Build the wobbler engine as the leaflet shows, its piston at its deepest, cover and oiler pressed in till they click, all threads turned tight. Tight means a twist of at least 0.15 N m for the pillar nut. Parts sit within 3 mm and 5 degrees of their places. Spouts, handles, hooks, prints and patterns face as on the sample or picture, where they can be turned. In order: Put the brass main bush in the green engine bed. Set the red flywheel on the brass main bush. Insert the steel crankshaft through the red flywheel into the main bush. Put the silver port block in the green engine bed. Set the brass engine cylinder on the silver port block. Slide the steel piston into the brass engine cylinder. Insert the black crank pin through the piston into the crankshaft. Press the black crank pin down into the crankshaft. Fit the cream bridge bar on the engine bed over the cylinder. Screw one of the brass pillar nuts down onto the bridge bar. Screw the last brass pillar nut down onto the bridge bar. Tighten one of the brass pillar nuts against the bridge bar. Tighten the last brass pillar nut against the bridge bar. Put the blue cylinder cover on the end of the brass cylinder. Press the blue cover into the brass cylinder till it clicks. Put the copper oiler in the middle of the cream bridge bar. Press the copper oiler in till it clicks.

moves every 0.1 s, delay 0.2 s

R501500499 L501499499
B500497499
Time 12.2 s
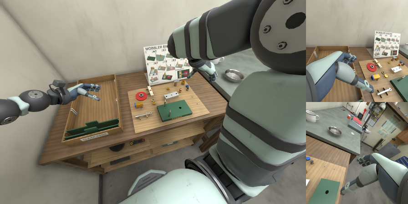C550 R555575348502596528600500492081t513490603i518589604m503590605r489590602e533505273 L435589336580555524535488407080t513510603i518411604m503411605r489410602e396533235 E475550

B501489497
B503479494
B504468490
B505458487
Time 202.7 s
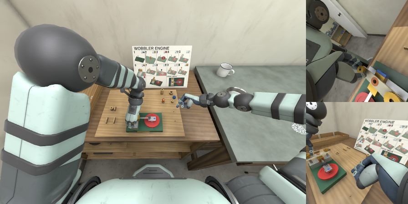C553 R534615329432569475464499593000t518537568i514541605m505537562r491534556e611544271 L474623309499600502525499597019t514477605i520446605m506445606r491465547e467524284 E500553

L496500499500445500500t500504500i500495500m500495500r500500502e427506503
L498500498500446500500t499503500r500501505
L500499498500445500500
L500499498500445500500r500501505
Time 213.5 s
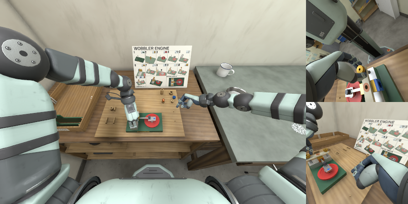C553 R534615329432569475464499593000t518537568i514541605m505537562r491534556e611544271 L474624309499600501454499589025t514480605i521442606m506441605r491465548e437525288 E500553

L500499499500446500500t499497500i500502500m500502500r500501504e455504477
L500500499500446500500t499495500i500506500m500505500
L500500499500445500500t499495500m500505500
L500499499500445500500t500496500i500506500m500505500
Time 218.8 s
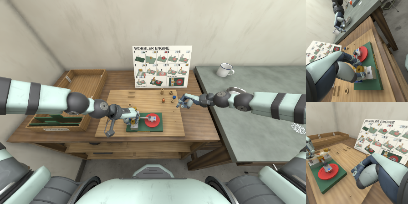C553 R534615329432569475464499593000t518537568i514541605m505537562r491534556e611544271 L474623309500600499417500445019t513476605i520446606m505442606r492466555e408525273 E500553

L498500501500543500500t501490497i499507498r500500497
L498500500500553500500t501489497
L498500500500556500500t500488496i499507498m500505498
L499500500500556500500t500488496i498508497m500506497r500500498
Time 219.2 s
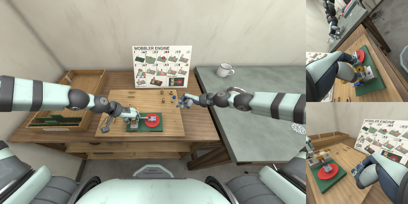C553 R534615329432569475464499593000t518537568i514541605m505537562r491534556e611544271 L474623310500600499405499469017t514476605i520447606m505445606r492466554e408527274 E500553

L499499500500555500500t499487496i498509497m500507497r500500498
L500499499500556500500r500500498
L500499499500556500500r500500498
L500499499500556500500r500500498
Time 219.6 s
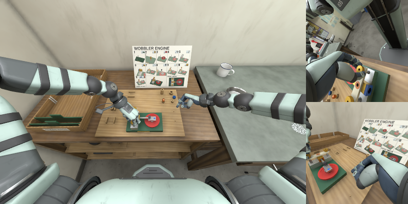C553 R534615329432569475464499593000t518537568i514541605m505537562r491534556e611544271 L474623310499600500418499557016t514475604i520447606m505444605r492466551e419527283 E500553

L501499499500555500500
L501499498501555500500r500499498
L501499498501551500500
L501499498500533501500
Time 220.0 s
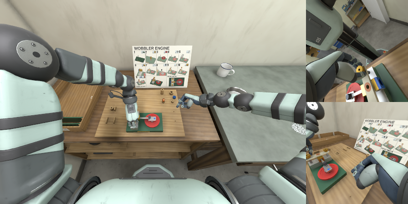C553 R534615329432569475464499593000t518537568i514541605m505537562r491534556e611544271 L474624310499600501486499599016t513475604i520447606m505445605r492466549e446525289 E500553

hold
L499499498500502499500m500505498r500499499
hold
L500499498
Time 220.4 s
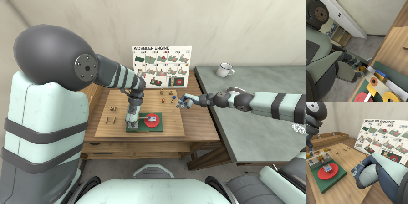C553 R534615329432569475464499593000t518537568i514541605m505537562r491534556e611544271 L474624310498600501526499597016t515475605i520447606m505446605r492465548e466524284 E500553

Lt499489497i499506498m500504499
Lt499496499i500502499m500501499
Lt500501500i500499500m500499500
hold
L500499498501496500500t500501500m500499500
L499500499501477500500i500499500m500499500
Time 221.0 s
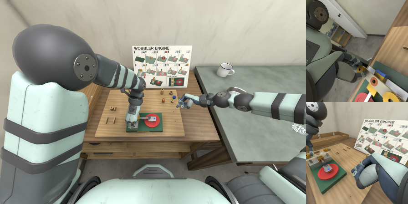C553 R534615329432569475464499593000t518537568i514541605m505537562r491534556e611544271 L474623309499600501526499597018t514477605i520446605m505445605r492464547e466524284 E500553

L498500499500456499500t500502500i500497500m500497500
L496500500500446499500t499504499i499493499m500495500r500501503e421508514
L496500500500445500500t499504499i499494499m500497500r500501504e424510504
L498500498500445500500t499502500i500497500r500501504
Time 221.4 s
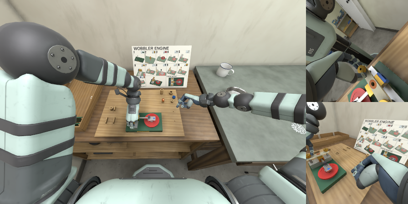C553 R533615329432569475464499593000t518537568i514541605m505537562r491534556e610544271 L474623310499600502493498600022t514479605i520444606m505443605r492464547e452524288 E500553

L500499498500445500500r500501505
L500498498500446499500r500501505
L500499499500445499500t499498500i500501500m500501500
L499500499500445500500t499494500i500505500m500505500
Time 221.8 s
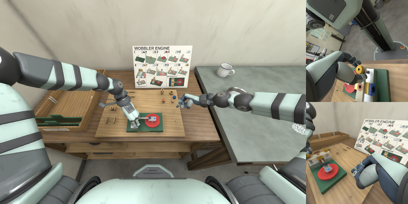C553 R534615329432569475464499593000t518537568i514541605m505537562r491534556e612544271 L474624310498600500422498563030t513482604i520439605m505440605r492466552e423527285 E500553

L500500499500445500500i500505500
L501499499500446500500t500495500i500505500m500505500
L500499500500450500500t500495500i500506500m500499500
L500499500501468500500t500496500i500506500
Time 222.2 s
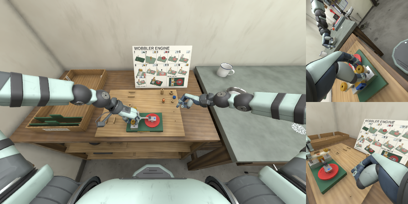C553 R534615329432569475464499593000t518537568i514541605m505537562r491534556e611544271 L474623310500600499401499486022t512478605i520443605m506443605r492466555e408528275 E500553

L500499500501491500500t500497499i499502499m500503499
L499500500500520500500t501493497i499503498m500506498r500500499
L498501501500543500500t501493498i499502499r500500497
L498500501500553499500t501492498
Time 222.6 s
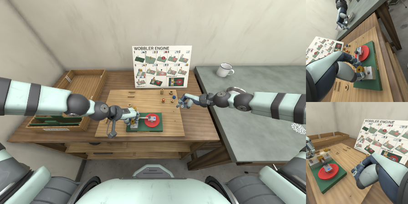C553 R534615329432569475464499593000t518537568i514541605m505537562r491534556e611544272 L474623310500600499418500443018t512476605i521447606m506442605r492466555e409524273 E500553

L498499500500555500500t499491498i499504499
L499499499500556500500t498490497i499506498m499505499r500500498
L500500499500556500500t498490497i499507498m499507498r500500498
L500499499500556500500t499489497i499507498r500500498
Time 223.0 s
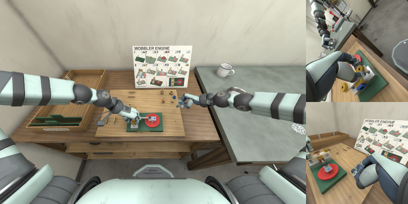C553 R534615329432569475464499593000t518537568i514541605m505537562r491534556e611544271 L474623310500600499400500498017t515475604i520445606m506444605r492466553e411528278 E500553

L501499499500555500500t499487496i499507498m500507498r500500498
L501499499500556500500r500500498
L501499499500555500500t498489496i499505498m500506498r500499498
L502499498501555500500t498487496
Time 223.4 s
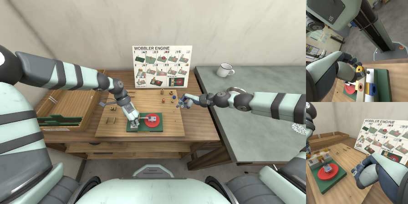C553 R534615329432569475464499593000t518537568i514541605m505537562r491534556e611544271 L474624310499600500439499579016t514474604i520447605m505444605r492466550e431526288 E500553

L502499498501551500500r500499499
L501499497500533500500r500499499
L500499497500513500500i499506499
hold
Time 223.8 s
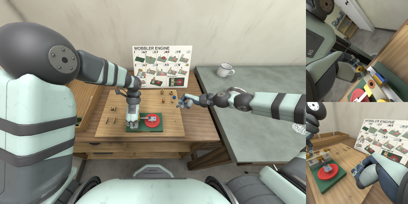C553 R534615329432569475464499593000t518537568i514541605m505537562r491534556e611544270 L474624309499600502514498599016t514475604i520446605m505445605r492465548e461524286 E500553

hold
Lt498489497i499505499m500503499
Lt500496499i500501499m500501499
Lt501500500i500499500m500499500
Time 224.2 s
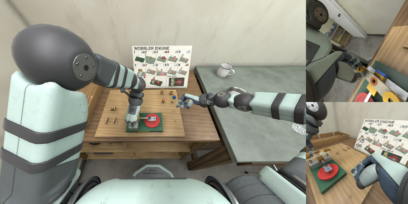C553 R534615329432569475464499593000t518537568i514541605m505537562r491534556e611544271 L474624309499600501526499597016t513475604i520446605m505446605r492465547e466524284 E500553

Lt500501500
Li500499500m500499500
L499500499t499500500i500498500m500498500
Lt500502500i500497500m500497500
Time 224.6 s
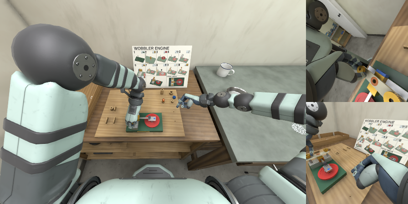C553 R534615329432569475464499593000t518537568i514541605m505537562r491534556e611544271 L474623309499600501526499597020t514477605i520445605m505445605r492465547e466524284 E500553

Lt500504499i500496500m500496500
hold
Lt499502500i500498500r500501503
Lr500501504
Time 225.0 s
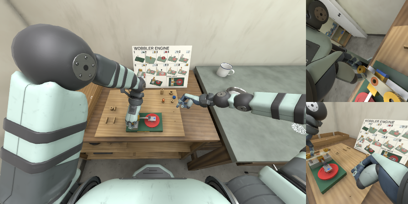C553 R534615329432569475464499593000t518537568i514541605m505537562r491534556e611544271 L474624309499600501526499597025t514480605i520442605m505442605r492465547e465524285 E500553

Lr500502505
L499499499500497500500r500501505
L499499499500481500500m501499500e469502511
L498500499500463500500
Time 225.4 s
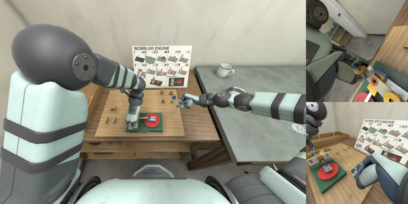C553 R534615329432569475464499593000t518537568i514541605m505537562r491534556e611544271 L474624310499600502525499597028t513482605i520440605m505440605r492466551e465524285 E500553

L497501499500454500500r500500501
L497500499500452500500
L498499498500452500500
L499499498500452500500
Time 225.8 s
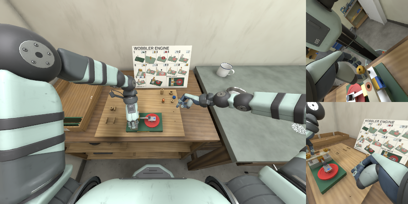C553 R533615329432569475464499593000t518537568i514541605m505537562r491534556e611544271 L474624310498600501480499598029t513482605i520440605m506440605r492467555e446525289 E500553

L500499499500452500500
L500499499500452500500t499497500i500502500m500501500e452507483
L499500499500453499500t499494500i500505500m500504500
L499500499501453499500i500505500
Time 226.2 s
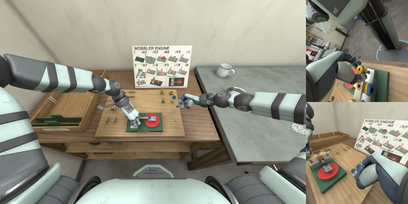C553 R534615329432569475464499593000t518537568i514541605m505537562r491534556e611544271 L474624310498600500415499553029t513482605i520440605m506440605r492467555e422527285 E500553

L500499499500453500500t500495500i500505500m500504500
L500499499500455500500t500495500i500501500m500505500
L500499499500472500500t500499500i499502500m500501500
L500500500500493500500t501494498i499504499m499503499
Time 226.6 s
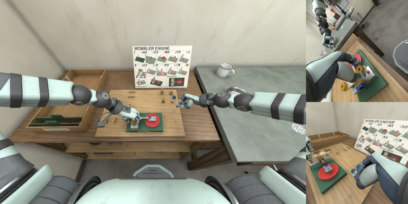C553 R534615329432569475464499593000t518537568i514541605m505537562r491534556e611544271 L474623310500600499401500486019t512476605i521445606m506443605r492467555e408529276 E500553

L499500501500518500500t502490496i499506498m499505497r500500498
L499500500501538500500t502490497
L499500500501547500500t501489497i499507498m500506498r500500497
L499499500500548500500t499488497i499508498
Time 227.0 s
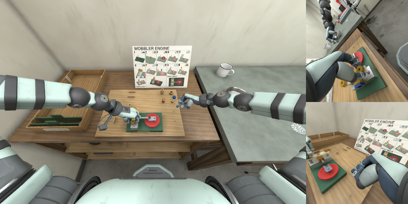C553 R534615329432569475464499593000t518537568i514541605m505537562r491534556e611544271 L474623310500600499402500481017t513475604i520446606m505444605r492467555e407528275 E500553

L500499499500548500500t499487496i499509498m500507498r500500498
L500499499500548500500t499487496r500500498
L500499499500547500500t499489497i499507498m500506498r500500498
L500499499500548500500t499490497i499506498m500505498r500500498
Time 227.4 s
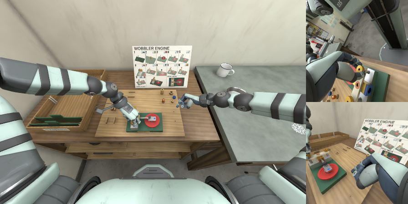C553 R534615329432569475464499593000t518537568i514541605m505537562r491534556e611544271 L474624310499600500417499556016t513474604i520446605m505444605r492467551e418528284 E500553

L500499498501548500500r500499498
L501499498501547500500t500490497
L501499498500547501500t500489497r500499498
L500499498500545501500t500487496r500499499
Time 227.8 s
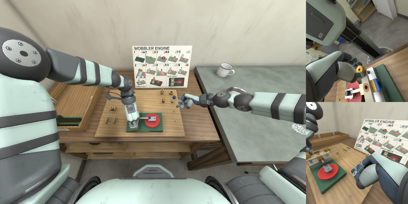C553 R534615329432569475464499593000t518537568i514541605m505537562r491534556e611544271 L474624310499600501474498597017t512475604i520447605m505444605r492466549e441525289 E500553

L500499498500528500500t500485495i498507498m500505498r500499499
Lr500499499
L499499498500502499500m500505499r500499499
hold
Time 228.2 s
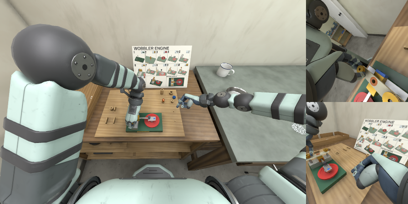C553 R534615329432569475464499593000t518537568i514541605m505537562r491534556e610544271 L474624310498600501525499597016t513475604i520446605m505445604r492465547e465524285 E500553

hold
Lt499490498i499506499m500503499
hold
Lt499489497i499506498m500504499
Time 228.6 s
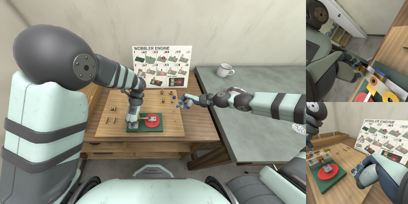C553 R534615329432569475464499593000t518537568i514541605m505537562r491534556e611544271 L474624309499600501526499597016t513475604i520446605m505445605r492464547e466524285 E500553

Rt499500507i499507502
Rt498493525i498523504
Rt496473535i498538501
Rt496457528i500539497
Rt497461513i500528496
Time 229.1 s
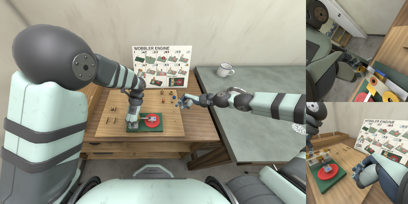C553 R534615329432569475464499593000t517535584i513554608m505537562r491534556e611544271 L474624309499600501526499597017t512475605i520446605m505445605r492464547e466524285 E500553

Rt498475500
hold
Rt500496499
Ri500502499
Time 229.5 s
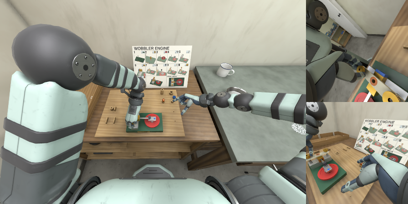C553 R534615329432569475464499593057t513492604i513586605m505537562r491534556e611544271 L474624309499600501526499597017t512475605i520446605m505445605r492464547e466524285 E500553

Lt499487496m500505498
Lt499486495i499507498
Rt500502501i500498501 Lt499489496i499506498m500504498
Rt500505501i500495500 Lt500496499i500502499m500501499
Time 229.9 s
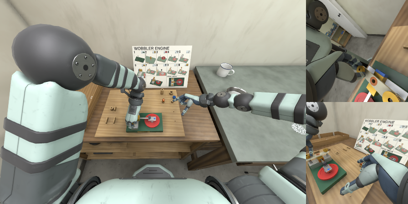C553 R534615329432569475464499593059t513489603i513586605m505537562r491534556e611544271 L474624310499600501526499597017t512475605i520446605m505445605r492464547e465524285 E500553

Rt500508501i500492500 Lt500501500i500499500m500499500
Rt500510501i500491500
Rt500510501i500491500 Lt500501500i500499500m500499500
Rt500507499i500490500 Lt500501500i500499500m500499500
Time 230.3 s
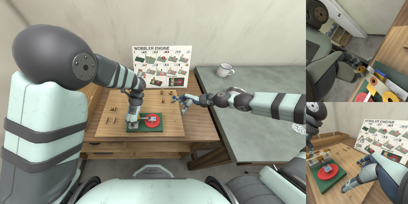C553 R534615329432569475464499593050t513495604i513578605m505537562r491534556e611544271 L474624309499600501526499597019t512477605i520445605m505444605r492464547e465524285 E500553

Rt500506499i500490500 Lt500503500i500497500m500497500
Rt500507499i500496500 Lt500507500i500494500m500494500r500501502
Rt500509500i500497500 Lt500508500i500493500m500493500r500501504
Rt500502500i500495500 Lt500505500r500500505
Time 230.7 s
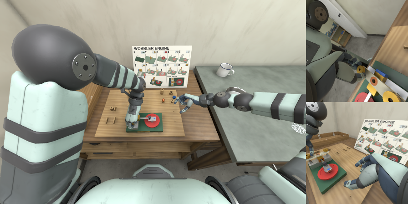C553 R534615329432569475464499593034t513505605i513567605m505537562r491534556e611544271 L474624310499600501526499597024t512479605i520443605m505442605r492464547e465524285 E500553

Rt500510499i501485497m500500498r500500498 Lm500498500r500501505
Rt500501500i500499500m501500500r501500500 Lr500501504
Rt500501500i500502500m500500501 Lr500501503
Rt499499500i499508501r500500501 Lr500501502
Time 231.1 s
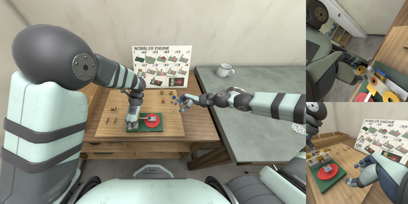C553 R534615329432569475464499593021t513514604i513557604m505536561r491534555e611544271 L474624310499600501526499597035t512485605i520437605m505436605r492465552e465524285 E500553

Rt500501500
Rt500501500i500502500 Lr500500501
L499499499
L499494499
L499489499500499500500t500501500i500498500m500499500
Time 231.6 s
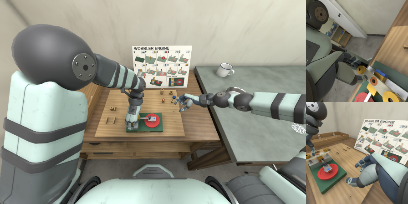C553 R534615329432569475464499593024t513514604i513565605m505536563r492534555e611544271 L474624310499600501526499597036t512485605i520437605m505436605r492466555e465524285 E500553

L499486498499496500500t500504500i500496500m500496500
L498486499498492500500
L497488500498487501500
L497493501497483502500
